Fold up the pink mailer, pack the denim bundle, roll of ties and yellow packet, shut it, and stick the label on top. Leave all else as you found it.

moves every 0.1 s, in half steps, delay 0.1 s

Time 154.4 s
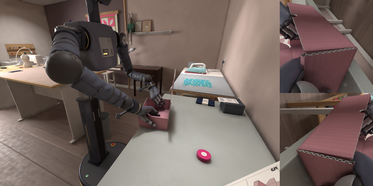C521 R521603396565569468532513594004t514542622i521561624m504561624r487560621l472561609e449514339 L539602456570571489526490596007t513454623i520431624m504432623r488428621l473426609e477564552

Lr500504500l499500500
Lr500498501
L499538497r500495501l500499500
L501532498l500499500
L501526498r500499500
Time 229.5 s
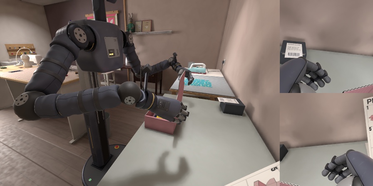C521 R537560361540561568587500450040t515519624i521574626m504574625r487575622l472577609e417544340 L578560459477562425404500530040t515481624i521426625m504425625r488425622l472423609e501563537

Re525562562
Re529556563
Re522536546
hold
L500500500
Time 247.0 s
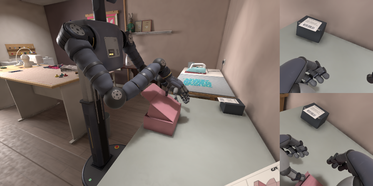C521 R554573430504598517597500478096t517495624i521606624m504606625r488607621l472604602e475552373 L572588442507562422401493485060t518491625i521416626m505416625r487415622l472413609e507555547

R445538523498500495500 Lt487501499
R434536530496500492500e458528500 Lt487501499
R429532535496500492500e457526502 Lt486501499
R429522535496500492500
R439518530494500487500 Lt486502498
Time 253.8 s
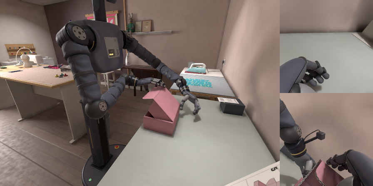C521 R528569441566574487573432488096t516488623i521604625m504606625r488607621l472604602e452565374 L575595421458566438417500556060t515491624i521416626m505416625r487415622l472413609e536540530

R479464512t500516501m500488500r500488500l501491504
R492484504t500511500i500494498m500488500r500488500l501490504
Rt500511500i500493499m500488500r500488500l500492503
Rt500506500i500489500m500488500r500488500l500490502
Rt500505500i500494500m500495500r500495500
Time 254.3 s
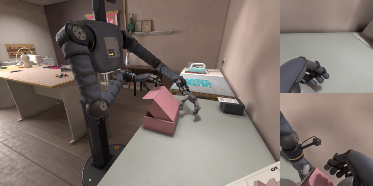C521 R525563443566574487573432488060t515511625i521588625m504586625r488586621l472589609e452566377 L575595421458566438417500556060t515491624i521416626m505416625r487415622l472413609e536540530

Ri500495500m500496500r500495500
Rt500503500i500498500m500499500l500498500
Rt501517497i500491499m500495499r500498500
R500502500t500505500i500497500m500498500
Rt500495500i501500500e503492497 L500502500e499496496
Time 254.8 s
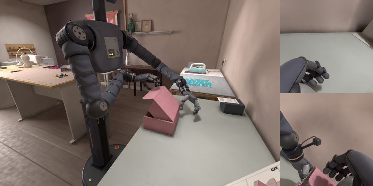C521 R525564443567574487573432488039t516524623i521576625m504578625r488580621l473582610e452566377 L575595421458566438417500556060t515491624i521416626m505416625r487415622l472413609e536540530

Re499484496 Le496494492
Ri500502500m500501500e495478496 Le491492489
Rt500498500e491472497 Le488492487
Re489468496 Le486490485
Re489464496 Le485488482
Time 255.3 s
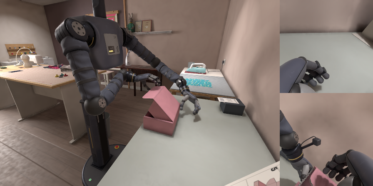C521 R525563443567573487573432488050t515514624i521579625m504579625r488580621l473582610e451562376 L575595421458565437417500556060t515491624i521416626m505416625r487415622l472413609e534538528

Re491464497 Le486488480
Re492468497 Le485488482
R500500500e492472499 L500500500e488488485
Re494480500 Le491490489
R500498500 L500498500
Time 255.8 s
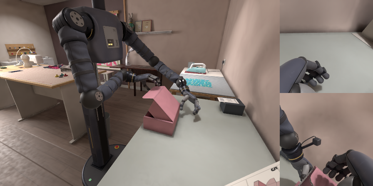C521 R525564443567574487573432488050t515514624i521579625m504580625r488580621l473582610e448552375 L575595421458565437417500556060t515491624i521416626m505416625r487415622l472413609e530534523

hold
hold
R487494494501496503500
R476490490504494508500
R482478492507496515500
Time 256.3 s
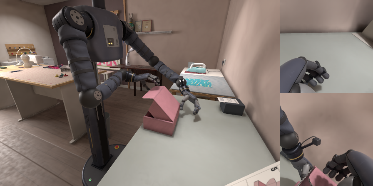C521 R522563442565575489575434489050t515514624i521579625m504580625r488580621l473582610e446551373 L575595421458566437417500556060t515491624i521416626m505416625r487415622l472413609e530534523

R498468495511500523500
R518462491512500527500e527490503 L500500500
R532466488512500527500e538486500
R542480483511500523500
R541496480507500517500
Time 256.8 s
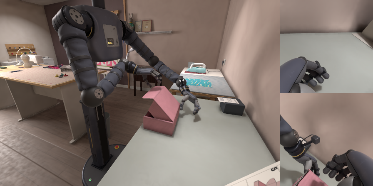C521 R527556440547588498587454484050t515514624i521579625m504580625r488580621l473582610e452549373 L575595421458566437417500556060t515491624i521416626m505416625r487415622l472413609e530534523

R526500486504500508500
hold
hold
R499500502500500500500
hold
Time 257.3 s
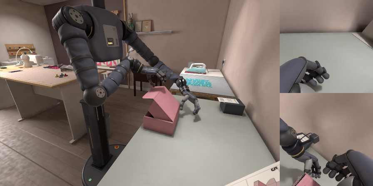C521 R530556438543590500589457483050t515514624i521579625m504580625r488580621l473582610e454548372 L575595421458566438417500556060t515491624i521416626m505416625r487415622l472413609e530534523

R500500500
hold
R501508498501500503500 L497500503500498500500
R502522501502500505500 L494500506500496500500
R494538504501500503500 L494500506
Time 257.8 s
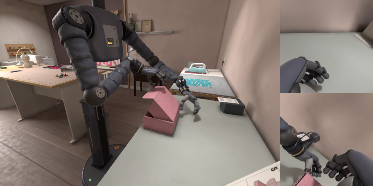C521 R530557438542591500589459483050t515514624i521579625m504580625r488580621l473582610e454548372 L575595421458566437417500555060t515491624i521416626m505416625r487415622l472413609e530534523

R485550507497500497500e476506496
R483548505496500492500e477506494
R489540502497500490500
R497528501496500488500
R503520497494500487500 Lt500502500
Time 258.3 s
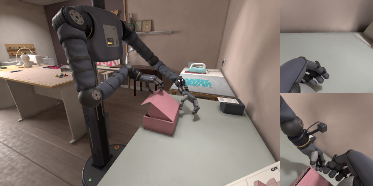C521 R527568439546589498587454484050t516514624i521579625m504580625r488580621l473582610e449550371 L574595422459566437416500555059t515490624i521416626m505416625r487415622l472413609e530534524

R508516496494500487500
R510516495494500487500
R513514494495500490500t499501500
R513514494495500490500
R516514491497500490500 Lt501503500
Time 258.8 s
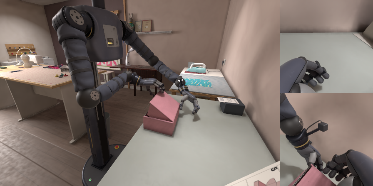C521 R530572438555583494582445487051t516513624i521580625m504580625r488580621l473582610e447551371 L574595422459566437416500555059t515490624i521416626m505416625r487415622l472413609e530534524

R518516489498500493500t498502500
R518514489498500495500
R515512493
R510512497t498503500
R505514498500500500500e507498498
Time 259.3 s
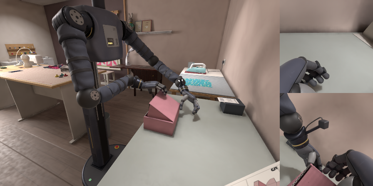C521 R534575436559580492580441488052t515513624i521580625m504580625r488580621l473582610e447550371 L574595422459566437416500555059t515490624i521416626m505416625r487415622l472413609e530534524

R503520499501500503500e504498499
R503524499502500505500t498504500e500498500 Lt501504500
R501530498505500510500e499500502
R501530498506500513500
R489518501507500517500
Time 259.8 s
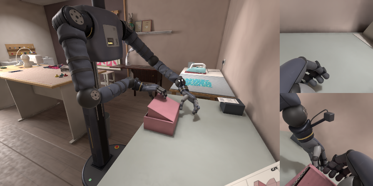C521 R534581437554584495583446486051t515514624i521579625m504580625r488580621l473582610e447550371 L574595422459566437416500555059t515490625i521416626m505416625r487415622l472413609e530534524

R477506505509500522500t499504500
R475504506511500523500
R479510505511500523500t500504500i500498500m500498500r500497500l500499500 Lt501500500
R485516506510500520500t501508499i500496500m500497499r500496500l500496500 Lt500498500
R489520507508500520500t501498500i500498500m500496500r500501500l500500499
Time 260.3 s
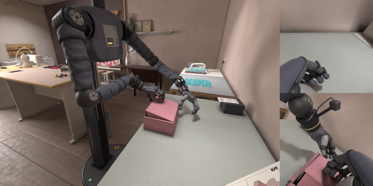C521 R528584438537593502591464482049t514517624i521581625m504583625r488578622l473581610e446550371 L574595422459566437416500555062t516493624i521416626m505416625r487415622l472413609e530534524

R492520506507500517500m500495500r500502500
R492518504506500513500t500495500m500495500e507498498
R495516502505500510500m500495500l500501500
R498514499
R500508500501500503500m500495499
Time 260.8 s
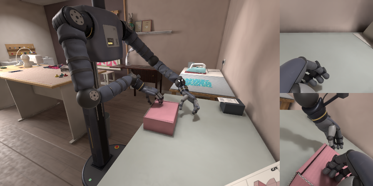C521 R526589439526596507595476481050t515515624i521579625m504581625r488579621l472582609e447550371 L574595422459566437416500555061t516491624i521416626m505416625r487415622l472413609e530534525

R498502499 L504496501
R500478500 L520482509
R500450500 L535466521
R502428501m500501500e520490496 L539452541
R499432502m500503501e522490497 L535448559
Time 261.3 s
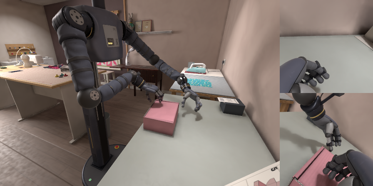C521 R526582439525596507595476481048t515515624i521579625m504576625r488579621l472582609e448550370 L579590425459566437416500555061t516491624i521416626m505416625r487415622l472413609e531532526

R499458502 L534444567
R500486500 L529448563
L518468540
hold
R501500498 L499500497
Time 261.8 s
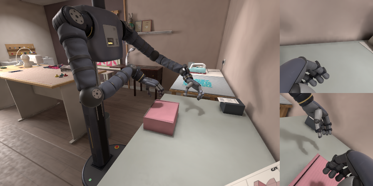C521 R526575439525596507595476481049t515515624i521579625m504579626r488579621l472582609e451549370 L586578439459566437416500555061t516491624i521416626m505416625r487415622l472413609e532524537

hold
hold
R499498502
Re504510501 Le506498506
Re508518501 L500498500e507502511
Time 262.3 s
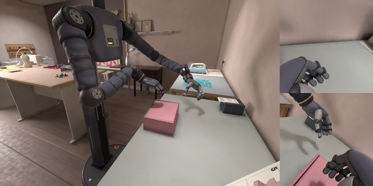C521 R526575439525596507595476481049t515515624i521579625m504579626r488579621l472582609e451549370 L586578439459566437416500555061t516491624i521416626m505416625r487415622l472413609e532524537

Re510524501 Le506508513
Re512528502 Le506512513
R500498500e514532503 Le508516513
Re518534504 Le507516515
Re520536505 Le508518513
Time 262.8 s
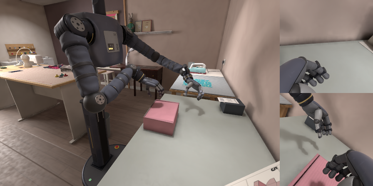C521 R526575439526596507595476480049t515515624i521579625m504579626r488579621l472582609e453555370 L586578439459566437416500555061t516491624i521416626m505416625r487415622l472413609e534527540

Re519536507 Le508518513
Re519536507 Le506518513
Re519534507 Le507518511
R500500500e519530507 L500500500e506516508
Re517524506 L500500500e504514508
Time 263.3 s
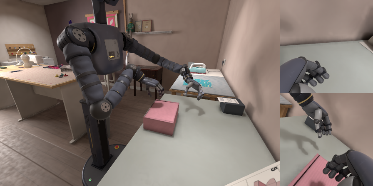C521 R526575439526596508595476480049t515515624i521579625m504579626r488579621l472582609e459566372 L586578439459566437416500555061t516491624i521416626m505416625r487415622l472413609e537532544

R500502500e513520506 Le502512505
Re507514505
hold
hold
hold
hold
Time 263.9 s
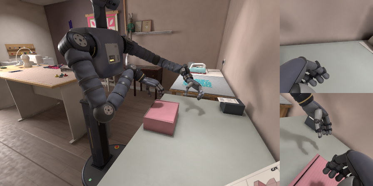C521 R526575439526596507595476481049t515515624i521579625m504579626r488579621l472582609e461569373 L586578439459566437416500555061t516491624i521416626m505416625r487415622l472413609e537534545

L513472505505492487500t499492500i500507500m499505500r500505500l500507500
L528442512509486475500t499489500i500510500l500510500
L533424516509484469500t500495500i500505500m500505500r500505500l500504500
L530428517507484468500t500496500i500504500m500505500r500505500l500503500
L531428515507484468500t500501500i500501500m501500500r500505500
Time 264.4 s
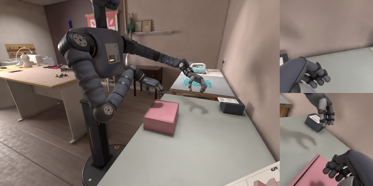C521 R526575439525596507595476480049t515515624i521579625m504579626r488579621l472582609e461569373 L592567441477575438413512547046t515483625i521423626m504422625r487421622l472421610e538526549

L531430513509482469500t501489499i500507499m500502500
L535440514509482467500t500498500i500501500m500502500
L539456516509482467500t501490498i500505499m500504499
L544486520509484469500t500503500i500498500m500502500
L548514521507484468500
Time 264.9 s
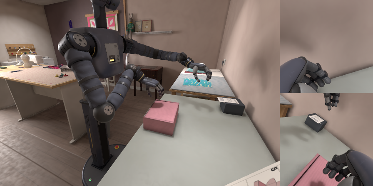C521 R526575439525596507595476480049t515515624i521579625m504579626r488579621l472582609e461569373 L602552445510581442413535535033t516475624i521429625m504426625r487425622l472423610e537522552

L550542521507482467500
L545556518509482467500
L539564516509484467500
L534570512509484467500
L530574512509482467500
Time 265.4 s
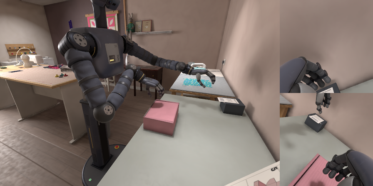C521 R526575439525596507595476480049t515515624i521579625m504579626r488579621l472582609e461569373 L615564451541578452422557526039t515480624i521426625m504426625r487425622l472423610e533536549

L530574512507482467500
L531572513507482467500e444602436
L530570510509484469500e434604416
L523554508507488475500e438586415
L513540506506490483500e448558429
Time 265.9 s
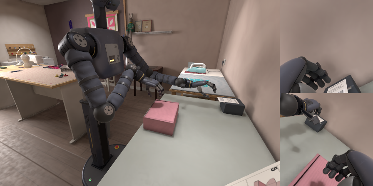C521 R526575439525596507595476480049t515515624i521579625m504579626r488579621l472582609e461570373 L624583454567566465437575520039t515480624i521426625m504426625r487425622l472423610e520563533

L511524506505492487500e462538438
L509526505504494489500e469530443
L511528506504494489500e482520456
L508524503504494489500e493510470
Le498502487
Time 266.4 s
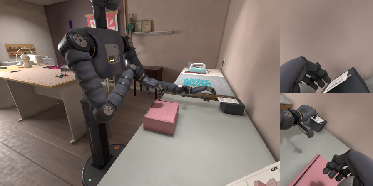C521 R526575439525596507595476480049t515515624i521579625m504579626r488579621l472582609e461570373 L628591456576559472444581519039t515480624i521426625m504426625r487425622l472423610e510573517

L501500498501500498500
hold
L500498500
L507498498t500496500i500504500m500505500r500505500l500504500
L526498492500502500500
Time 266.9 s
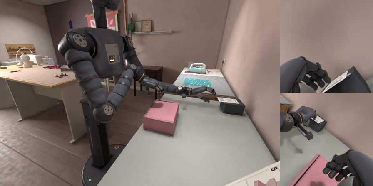C521 R526575439526596507595476481049t515515624i521579625m504579626r488579621l472582609e461569373 L628591456577558473446582519039t515480624i521426625m504426625r487425622l472423610e510574515

L540498488t500496500i500504500m500505500r500505500l500504500
L546498490501502498500t500496500i500504500m500505500r500505500l500505500
L542502489500504500500i500504500m500505500r500505500
L543500492t500497500i500504500m500505500r500505500l500505500
L535500491500502500500t500496500i500504500m500505500r500505500l500505500
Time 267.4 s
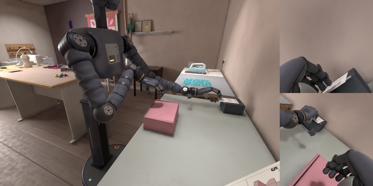C521 R526575439525596507595476480049t515515624i521579625m504579626r488579621l472582609e461569373 L638591454576557471446582520025t516474624i521433625m504435625r487434622l472431610e522566515

L518498496i500504500m500505500r500505500l500506500
Lt499496500i500504500m500505500r500505500l500506500
Lt499496500i500504500m500505500r500505500l500506500
Lt500496500i500504500m500505500r500505500l500506500
Lt500496500i500504500m500505500r500505500l500506500
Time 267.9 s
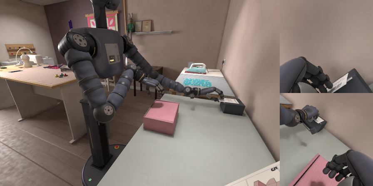C521 R526575439525596507595476480049t515515624i521579625m504579626r488579621l472582609e461569373 L642591453576557470446582521012t515468624i521439625m504443625r487442622l472440610e528562513

Lt500496500i500505500m500501500r500505500l500506500
Lt500496500i500505500m500500499r500505500
Lt500495500i500505500
Lt500495500i500501500r500501500
L503502499t500497499i500502499r500502499l500501500
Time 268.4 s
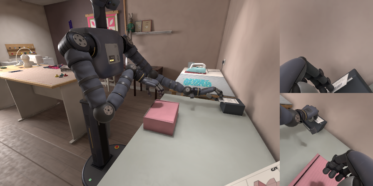C521 R526575439526596507595476481049t515515624i521579625m504579626r488579621l472582609e461569373 L642591453577557470447582521005t515464625i521445626m504444625r487447622l472447610e527562513

Lt501492497i499506498m500502500r501503499
L500500500l500501500
L490494503
L483488507i500506498m500502499r500503498
L474482508t501494498i500507497m500503498r500504498l500501500
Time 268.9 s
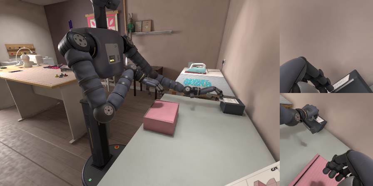C521 R527575439525596507595477480049t515515624i521579625m504579626r488579621l472582609e461569373 L641590453577557470447582520000t515460623i521445626m504445625r488447622l472448610e527563514

L469472510t501493498i500507497e454536499
L474466508t501492498m500503499r500501500e447540477
L480462508t501492497e448536467
L485464507501500498500t501491497i499506498m500503499r501500500e476514502
L487468506t501490496r500501500e504492544
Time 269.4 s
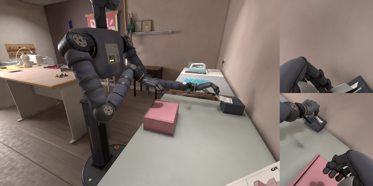C521 R526575439525596507595476480049t515515624i521579625m504579626r488579621l472582609e461570373 L635582455576557470446582520000t515459623i521448624m504446624r487450621l472449610e515571511

L489472509t501489496i499507497m501504498e518482557
L489474507t501488495i500508497e516482550
L485466506t501487495r500501500e516478552
L479452505t501486495i500509497m500505498e518470559
L481454506499500502500t501487495i499508497r500501499e515472550
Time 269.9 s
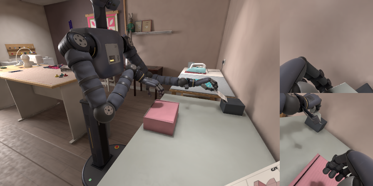C521 R526575439525596507595476481049t515515624i521579625m504579626r488579621l472582609e461570373 L631573457577557471447582521000t515458623i521449625m505446624r488452621l472449610e518568524

Lt501489496i499507497m500504498e509484524
Lt501490496i499506497
Lr500500501
L501500498r500499501
hold
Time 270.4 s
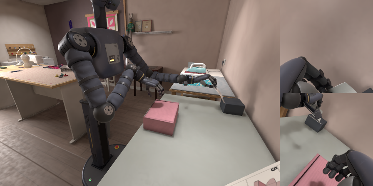C521 R526575439525596507595476480049t515515624i521579625m504579626r488579621l472582609e461569373 L629569458576557470446582521000t515458623i521448625m504447624r487452621l472449610e520564530

L494492500502502501500r500501500
L464472494508508507500
L431452487516518514500
L412444484523522521500i499507497
L408444485524522523500t501488496i499508497m500504498
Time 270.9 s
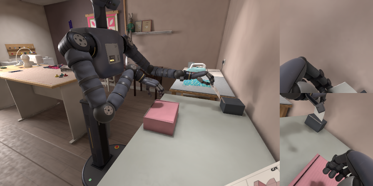C521 R526575439525596507595476480049t515515624i521579625m504579626r488579621l472582609e461569373 L620562455570565469443576531000t515458623i521448625m504447624r487453621l472449610e523556540

L407446482522524522500t501485494i499509496m500505497
L408448483522524522500i499510496
L408454489523524521500t502484494m500506497l500501500
L403462498523524521500
L400476508522524522500
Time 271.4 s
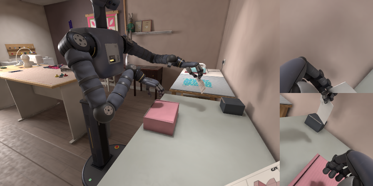C521 R526575439525596507595476480049t515515624i521579625m504579626r488579621l472582609e461569373 L595550452550582472440556557000t515458623i521448625m504447624r487453621l472449610e530532556

L406490514522524522500
L432512506522524522500
L467530491522524522500
L510552470522524522500
L538562458521522520500t501488495m501505498e544516441
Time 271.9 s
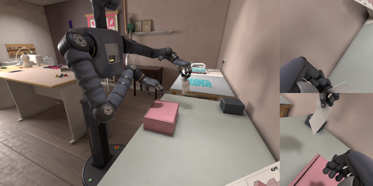C521 R526575439526596507595476481049t515515624i521579625m504579626r488579621l472582609e461569373 L577553453527595482446530578000t515458623i521448625m503447624r487453621l472450610e531521560

L532544469512514513500t500490496i499509497e532508456
Lt500488495i499510496
Lt500490496i500508497
Lm500504498
L499500502i500507497
